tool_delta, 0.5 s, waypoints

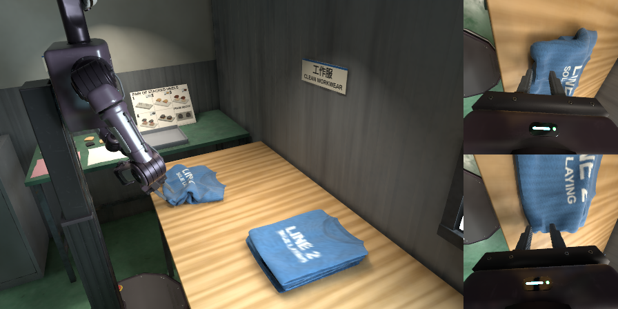R -338 780 1229, 48 85 21, 78 -52 33, 35. L -411 780 1404, 49 85 20, 78 -53 33, 34. Base. Camera 842, -3 44 90, 100 6 0

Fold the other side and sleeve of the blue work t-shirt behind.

R501516467512500500504 L500516467511500500509 B500500500
